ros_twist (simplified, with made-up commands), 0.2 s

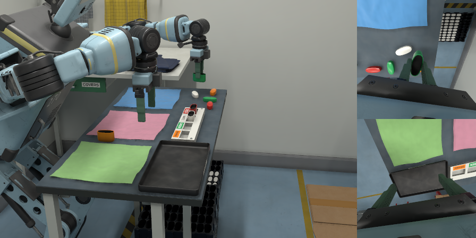R 505 -250 187, 0 0 -100, 0 100 0, 110. L 566 456 90, 0 0 -100, 22 98 0, 26. Base. Camera 811 -1400 642, -17 91 -38, 98 18 -2

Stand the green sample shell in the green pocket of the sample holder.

right_twist: {linear: {x: 0.000, y: 0.000, z: 0.000}, angular: {x: 0.00, y: 0.00, z: 0.00}}
right_gripper: {position: 0.110}
left_twist: {linear: {x: 0.007, y: -0.194, z: 0.010}, angular: {x: 0.00, y: 0.00, z: -0.61}}
left_gripper: {position: 0.023}
cmd_vel: {linear: {x: 0.000, y: 0.000}, angular: {z: 0.00}}
